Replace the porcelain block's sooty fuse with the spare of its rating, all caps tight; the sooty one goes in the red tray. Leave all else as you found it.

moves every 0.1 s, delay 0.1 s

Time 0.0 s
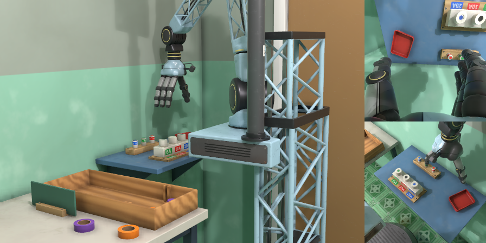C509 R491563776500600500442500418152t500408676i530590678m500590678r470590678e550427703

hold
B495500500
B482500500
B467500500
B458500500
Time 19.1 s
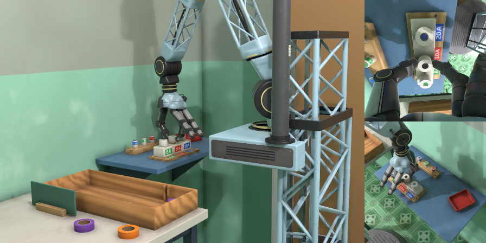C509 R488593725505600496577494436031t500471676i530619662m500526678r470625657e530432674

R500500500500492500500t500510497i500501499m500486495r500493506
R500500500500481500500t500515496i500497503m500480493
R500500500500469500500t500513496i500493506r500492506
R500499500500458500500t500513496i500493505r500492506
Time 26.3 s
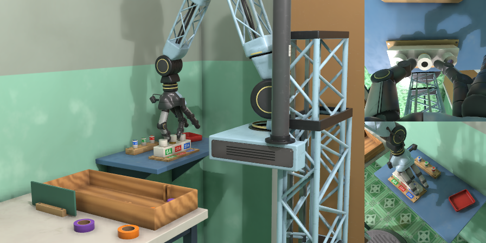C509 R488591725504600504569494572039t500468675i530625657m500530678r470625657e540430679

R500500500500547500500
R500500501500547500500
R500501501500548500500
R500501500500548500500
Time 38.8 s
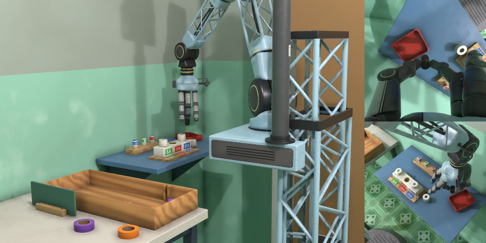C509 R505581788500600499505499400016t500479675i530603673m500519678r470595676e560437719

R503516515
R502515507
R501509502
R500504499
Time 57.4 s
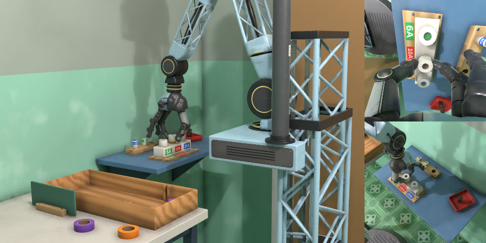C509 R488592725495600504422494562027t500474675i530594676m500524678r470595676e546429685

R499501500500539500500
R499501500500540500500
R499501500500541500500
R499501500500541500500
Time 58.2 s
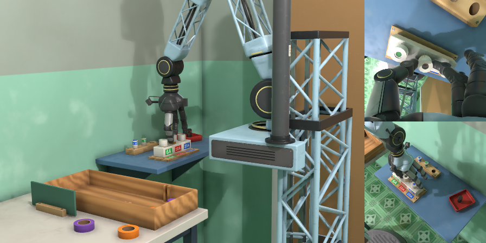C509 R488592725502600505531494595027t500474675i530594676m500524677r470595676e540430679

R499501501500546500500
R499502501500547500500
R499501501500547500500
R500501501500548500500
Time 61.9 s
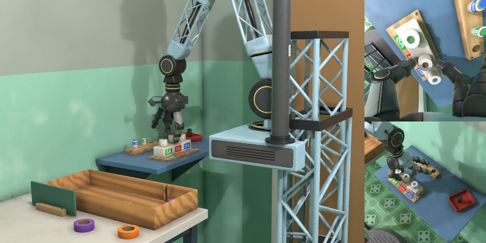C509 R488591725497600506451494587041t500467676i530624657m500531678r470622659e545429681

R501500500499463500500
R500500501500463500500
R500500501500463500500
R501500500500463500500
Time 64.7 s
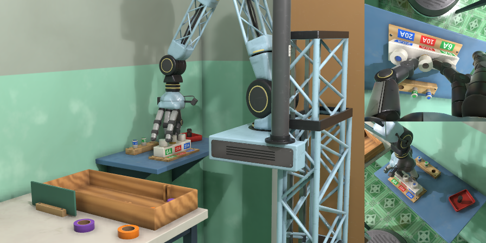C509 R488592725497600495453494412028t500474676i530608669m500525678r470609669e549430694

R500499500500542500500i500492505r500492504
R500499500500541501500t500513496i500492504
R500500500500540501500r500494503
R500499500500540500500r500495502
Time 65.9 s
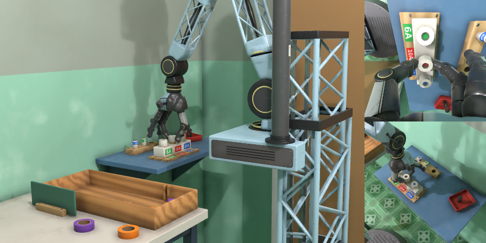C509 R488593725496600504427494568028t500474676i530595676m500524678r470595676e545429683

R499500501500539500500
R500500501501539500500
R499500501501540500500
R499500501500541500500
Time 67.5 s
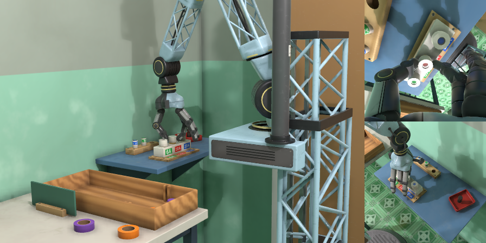C509 R488593725506600499597494476027t500474676i530594677m500525678r470595676e530432672

R500499501500525500500t500509497m500487496
R500500501500515500500t500502499m500497499
R500500501500508500500t500499500m500500499
Rm500500499
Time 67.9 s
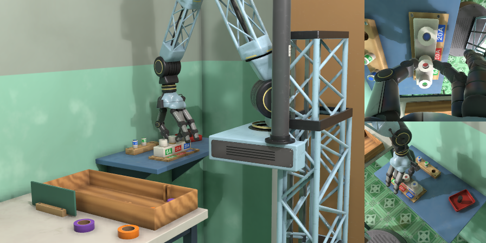C509 R488593725505600497579494439029t500474676i530594677m500526678r470595676e527433670

Rt500499500m500499500
R500500500500500500500t500498500m500499500
Rt500496500m500503500
Rt500495500i500513493m500504500r500512494
R500499500500497500500i500517491m500504500r500520489
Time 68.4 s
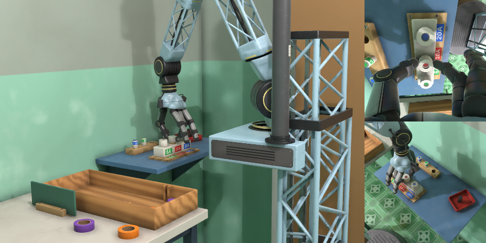C509 R488593726505600496577494437034t500471676i530594677m500528678r470595676e527433670

R500498500500488500500i500517490m500502500r500520488
R500497500500476500500i500516489r500516489
R500497500500464500500i500514490r500511492
R500496499500456500500i500510492r500507494
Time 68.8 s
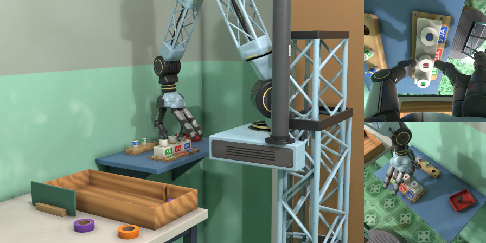C509 R488592726506600497588494452041t500467676i530614666m500531678r470617663e529433671

R500498499500453500500
R500499499500452500500i500502498r500503497
R500500500500452500500i500503497r500504496
R501500500500453500500
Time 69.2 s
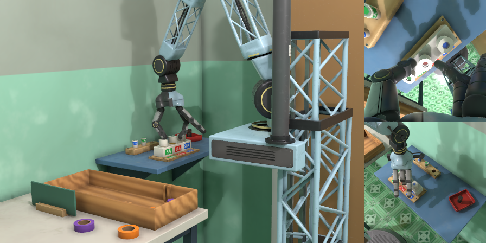C509 R488591725506600501598494520041t500467676i530622660m500531678r470622660e533431673

R501500499500454500500i500504496
R500500499500454500500
R501499499500455500500
R501500499500457500500
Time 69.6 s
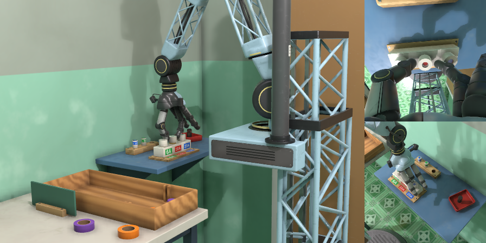C509 R488591726504600505561494579040t500468675i530622660m500531678r470622660e538430676

R501500500500458500500
R501500500500459500500
R501500500500461500500
R501500500500462500500
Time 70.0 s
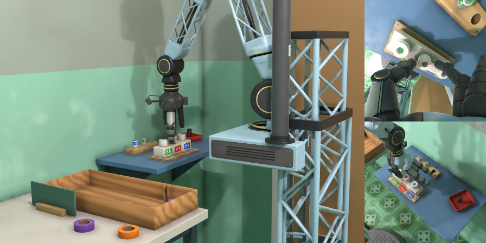C509 R488591725500600506500494600040t500468676i530622660m500531678r470622660e542429678

R500500500500462500500
R500499500500462500500
R500499500500463500500
R501500501500464500500
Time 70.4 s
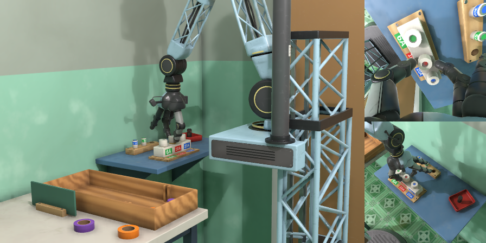C509 R488591725497600505445494583040t500468676i530622660m500531678r470622660e545429681

R501500501500464500500
R501500500500463500500
R501500500500463500500
R500500501500462500500
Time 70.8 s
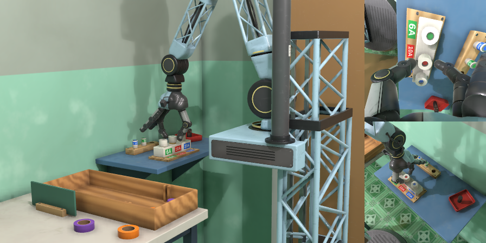C509 R488591725494600503409494541040t500468676i530622660m500531678r470622660e547428684

R500500501499462500500
R500500500500462500500
R500500501500462500500
R500500501500461500500
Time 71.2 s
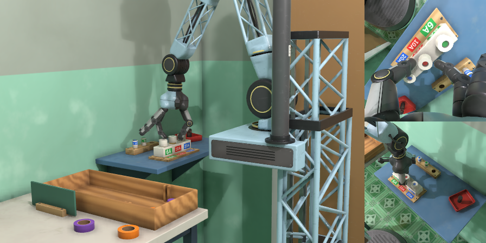C509 R488591725494600499401494485040t500468676i530622660m500531678r470622660e548429687

R500500501500459500500
R500500500500458500500
R500500500500457500500
R500501500500457499500
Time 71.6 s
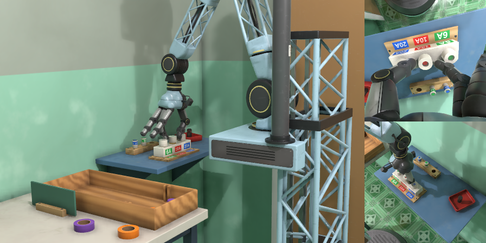C509 R488591725495600496429494430040t500468676i530622660m500531678r470622660e549429691

R499502501500456500500t500498501
R499503501500457500500t500501500i500503497m500498500r500503497
R500502500500465500500t500504500m500495500
R500502499500476500500t500505500
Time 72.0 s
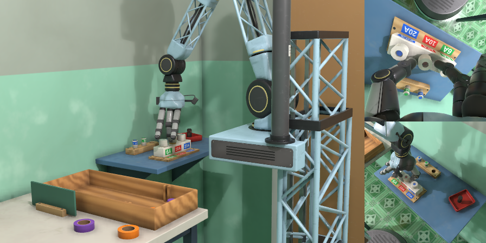C509 R488592725499600494487494401040t500467676i530622660m500531678r470622660e549430696

R500501500500489500500t500505500m500495500
R500500500500497500500t500505500m500495500
Rt500499500m500499500
Rt500505498i500503498m500491497r500503497
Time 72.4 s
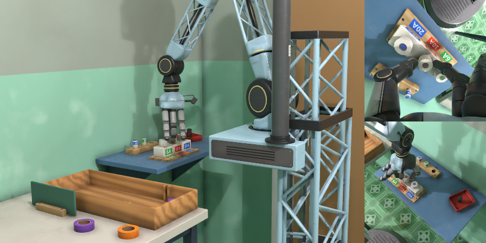C509 R488592725501600494510494401031t500472676i530621660m500526678r470621660e549431697

R500500500500503500500t500513495i500499501m500480492r500499500
R500500500500512500500t500521492i500495504m500470487r500496503
R500500500500524500500i500492506m500470487r500494505
R500499500500535500500t500520493i500492506r500495504
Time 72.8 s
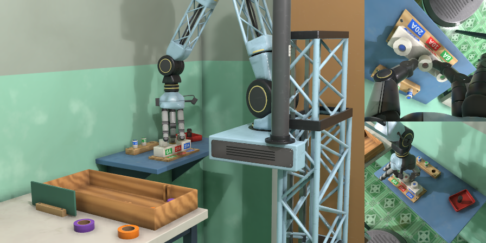C509 R488593725500600494502494400027t500473675i530620661m500524677r470616665e549431697

R500499500500542500500i500492506r500497502
R500499500500544500500i500492505r500497502
R500499500500544500500i500492505
R500499500500543500500i500493504r500497502
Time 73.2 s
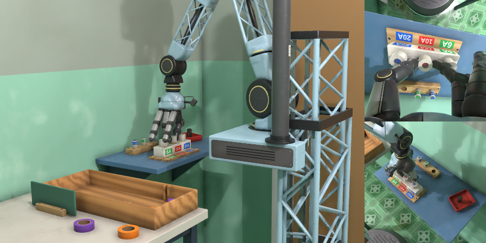C509 R488593725497600495446494416027t500474675i530610669m500524677r470610669e548430693

R500499500500542500500i500493504
R500499500500542500500
R500499500500541500500i500495502
R500499500500540500500
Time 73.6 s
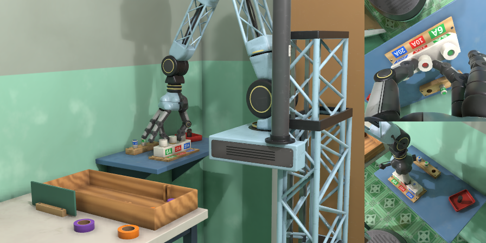C509 R488593725495600498406494466027t500474675i530601674m500524677r470607671e547429689

R500499500500539500500i500496502
R500499500500538500500i500496502
R500499500500538500500
R500499500501538500500
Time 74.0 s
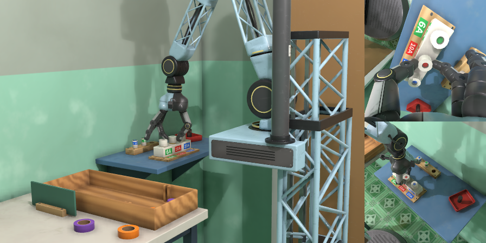C509 R488593725494600501403494525027t500474675i530596676m500524677r470607671e546429686

R500499500501538500500
R500499500500539501500
R500499500500539501500
R500499500500538500500
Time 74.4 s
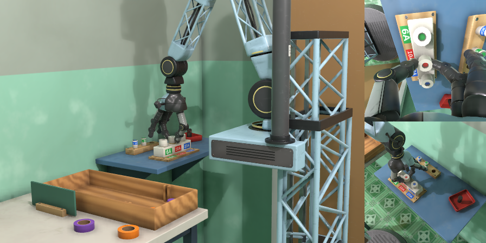C509 R488593725496600505434494575027t500474675i530595676m500524677r470607671e544429682

R500499500500538500500
R500499500500539500500
R500499500500540500500e489502490
R499499501500541500500
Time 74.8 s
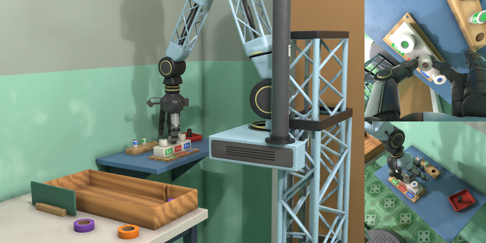C509 R488593725499600506486494599027t500474675i530595676m500524677r470607671e541429679

R499499501500542500500
R500499501500543500500
R500500500500544500500
R499500500501545500500
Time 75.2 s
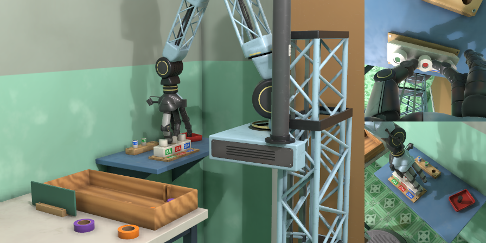C509 R488593725503600505548494588027t500473675i530595676m500524677r470607671e536430676

R499499501500546500500
R500499501500547500500
R500500501500548500500
R500500501500548500500
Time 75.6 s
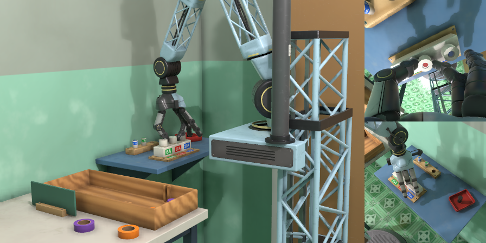C509 R488593725505600502593494536027t500474675i530595676m500524677r470607671e531432672

R500499501500548500500
R500500501500548500500
R500500501500542500500
R499500500500533500500
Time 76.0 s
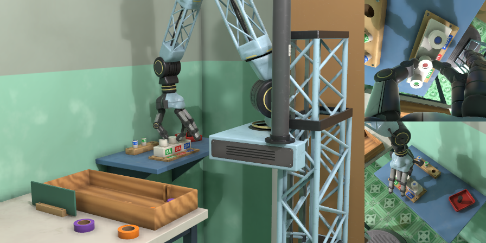C509 R488593726505600498593494465027t500474675i530595676m500524677r470607671e526433669

R499500500500520500500
R500500501500509500500
hold
hold
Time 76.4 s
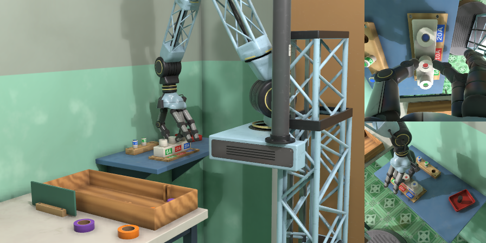C509 R488593726504600496578494437027t500474675i530595676m500525677r470607671e524434667

Rt500513495m500478492
Rt500504499m500493498
Rt500499500m500500501
Rm500501500
R499500499t500499500
Rt500499500m500500499
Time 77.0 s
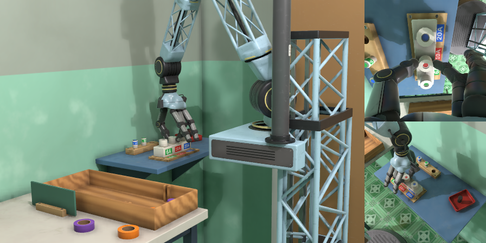C509 R488593726505600496577494436031t500473675i530595676m500527678r470607671e524434667

Rt500497500m500501499
hold
R500498500
R500492500t500495500i500509496m500504500r500505497
R500484500500498500500t500492500i500517491m500508500r500510493
R501474500501493501500t500489500i500521487m500511500
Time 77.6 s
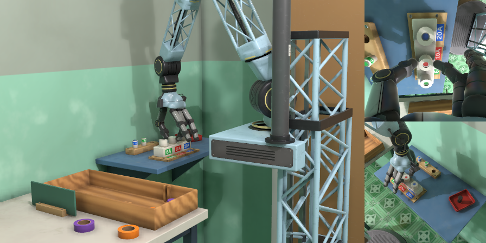C509 R488592726505600496577494437037t500469675i530597676m500529677r470608670e526434667

R501466500501486502500t500488500i500518487m500511500r500508494
R501461499501481502500t500487500i500512491m500511500r500506495
R501461500502480502500t500490500i500508493m500509500r500505495
R500466500501485502500r500505496
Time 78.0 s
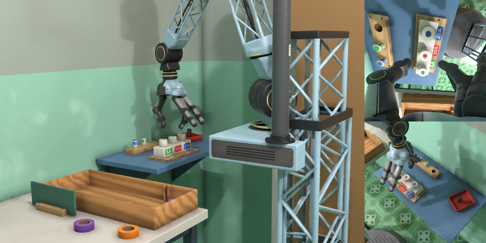C509 R488578726502600498588497452063t500456676i530620661m500542678r470618663e543428666

R500473500500491501500i500502498
R499481500500496500500i500503497r500504497
R500488500i500503497r500505496
R501495500500500500500i500505496m500500501
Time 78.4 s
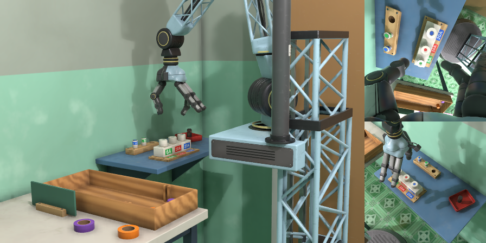C509 R488566726500600500594500467074t500451675i530620661m500548677r470621660e559425669

R500499500i500505496
Rr500502498
Ri500503497
hold
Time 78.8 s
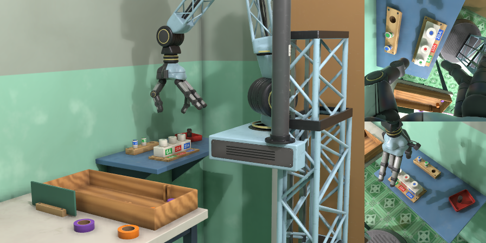C509 R488564726500600500594500467074t500450675i530623658m500548678r470623659e560424669

Rr500503497
hold
hold
hold
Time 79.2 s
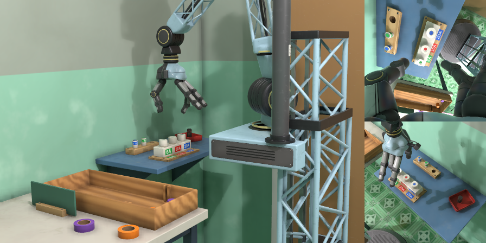C509 R488564726500600500594500467074t500450675i530625657m500548678r470623659e560424669

hold
hold
hold
hold
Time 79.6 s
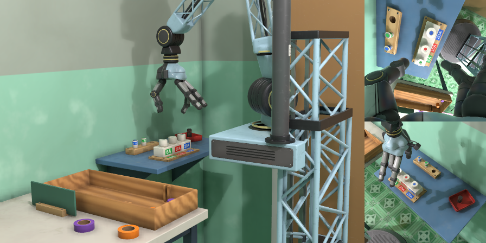C509 R488564726500600500594500467074t500450675i530625657m500548678r470622659e560424669

done
